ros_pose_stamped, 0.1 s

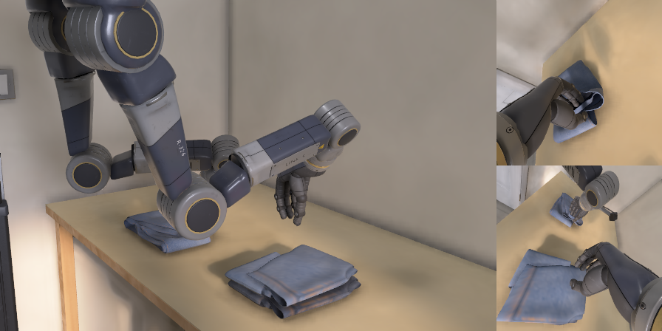R 468 -51 158, 0 0 -100, -1 100 0, 27, tips 15 26 125, 21 68 125, 4 68 125, -13 68 122, -27 70 109. L 400 264 53, -1 6 -100, 17 -98 -6, 19, tips 15 -31 124, 21 -67 125, 4 -64 125, -12 -61 122, -28 -63 110. Base. Camera -105 -971 533, 44 86 -24, 89 -45 1
right_pose: {position: {x: 0.4682, y: -0.0510, z: 0.1577}, orientation: {x: 0.003, y: -1.000, z: -0.002, w: 0.000}}
right_gripper: {position: 0.0267}
right_thumb: {thumb_x: 0.0151, thumb_y: 0.0260, thumb_z: 0.1245}
right_index: {index_x: 0.0211, index_y: 0.0675, index_z: 0.1251}
right_middle: {middle_x: 0.0044, middle_y: 0.0678, middle_z: 0.1253}
right_ring: {ring_x: -0.0130, ring_y: 0.0678, ring_z: 0.1220}
right_little: {little_x: -0.0275, little_y: 0.0699, little_z: 0.1090}
left_pose: {position: {x: 0.3997, y: 0.2635, z: 0.0528}, orientation: {x: -0.996, y: -0.086, z: 0.005, w: 0.032}}
left_gripper: {position: 0.0192}
left_thumb: {thumb_x: 0.0151, thumb_y: -0.0311, thumb_z: 0.1239}
left_index: {index_x: 0.0208, index_y: -0.0665, index_z: 0.1247}
left_middle: {middle_x: 0.0040, middle_y: -0.0642, middle_z: 0.1248}
left_ring: {ring_x: -0.0120, ring_y: -0.0613, ring_z: 0.1219}
left_little: {little_x: -0.0280, little_y: -0.0631, little_z: 0.1095}
base: {forward: 0.0000, left: 0.0000, turn_left: 0.000}

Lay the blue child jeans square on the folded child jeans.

right_pose: {position: {x: 0.4682, y: -0.0508, z: 0.1577}, orientation: {x: 0.003, y: -1.000, z: -0.002, w: 0.000}}
right_gripper: {position: 0.0265}
right_thumb: {thumb_x: 0.0149, thumb_y: 0.0256, thumb_z: 0.1243}
right_index: {index_x: 0.0211, index_y: 0.0680, index_z: 0.1251}
right_middle: {middle_x: 0.0039, middle_y: 0.0686, middle_z: 0.1255}
right_ring: {ring_x: -0.0127, ring_y: 0.0674, ring_z: 0.1217}
right_little: {little_x: -0.0274, little_y: 0.0702, little_z: 0.1094}
left_pose: {position: {x: 0.4027, y: 0.2479, z: 0.0541}, orientation: {x: -0.996, y: -0.086, z: 0.001, w: 0.003}}
left_gripper: {position: 0.0204}
left_thumb: {thumb_x: 0.0152, thumb_y: -0.0291, thumb_z: 0.1244}
left_middle: {middle_x: 0.0039, middle_y: -0.0647, middle_z: 0.1249}
left_ring: {ring_x: -0.0121, ring_y: -0.0642, ring_z: 0.1219}
left_little: {little_x: -0.0279, little_y: -0.0661, little_z: 0.1096}
base: {forward: 0.0000, left: -0.0002, turn_left: 0.000}
